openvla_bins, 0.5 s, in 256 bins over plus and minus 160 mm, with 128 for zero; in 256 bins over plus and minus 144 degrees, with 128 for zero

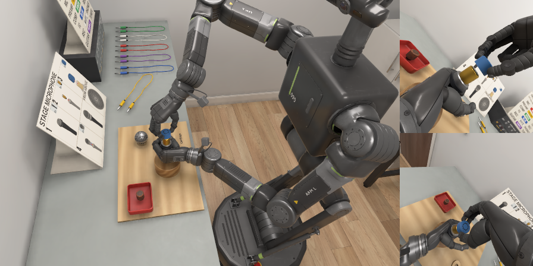R -116 -3 987, -5 67 74, -84 37 -39, 26, tips 15 25 124, 24 65 125, 6 65 125, -10 43 56, -22 42 51. L -163 16 1079, -65 -63 43, 76 -46 46, 9, tips 15 -16 124, 17 -41 87, 5 -38 71, -10 -34 65, -20 -32 63. Base. Camera 951, 5 -67 -74

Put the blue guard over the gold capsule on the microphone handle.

127 131 131 128 128 128 29 129 129 128 128 128 128 128 128 128 128 128 128 128 128 128 128 128 128 128 128 128 27 128 128 128 128 128 128 128 128 128 128 128 128 128 128 128 128 128 128
